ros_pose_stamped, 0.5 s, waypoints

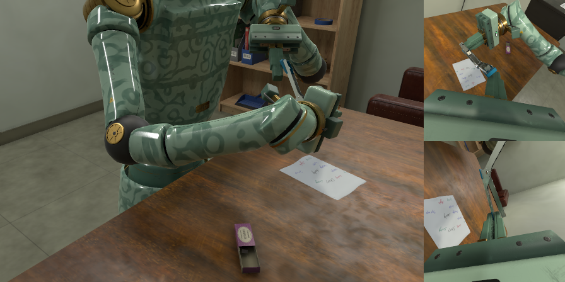R 574 -91 151, 1 97 -25, 15 25 96, 4. L 432 -73 204, 50 -62 -60, -77 -64 1, 0. Camera 818 -778 445, -56 70 -45, 78 63 1
right_pose: {position: {x: 0.5735, y: -0.0913, z: 0.1512}, orientation: {x: -0.063, y: -0.788, z: -0.611, w: 0.043}}
right_gripper: {position: 0.0037}
left_pose: {position: {x: 0.4321, y: -0.0730, z: 0.2044}, orientation: {x: 0.812, y: -0.379, z: 0.401, w: 0.192}}
left_gripper: {position: 0.0000}

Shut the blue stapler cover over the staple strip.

right_pose: {position: {x: 0.5734, y: -0.0918, z: 0.1505}, orientation: {x: -0.063, y: -0.788, z: -0.611, w: 0.043}}
right_gripper: {position: 0.0003}
left_pose: {position: {x: 0.4992, y: -0.0636, z: 0.2396}, orientation: {x: 0.812, y: -0.378, z: 0.400, w: 0.192}}
